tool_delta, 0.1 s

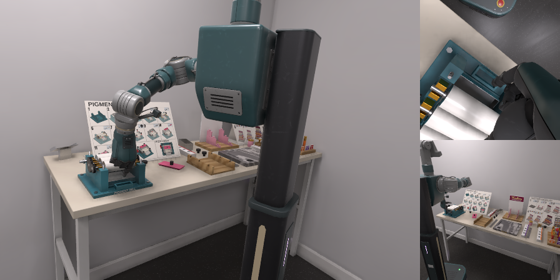R -280 300 840, -51 61 60, 40 79 -47, 69, tips 15 -12 123, 16 101 125, 7 43 75, -10 41 66, -21 39 59. Base. Camera 1213, 2 24 97, 100 -9 0

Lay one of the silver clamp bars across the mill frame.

R507483489499500500498t500504501i499501499m500500500r500500500l500500499 B500500500
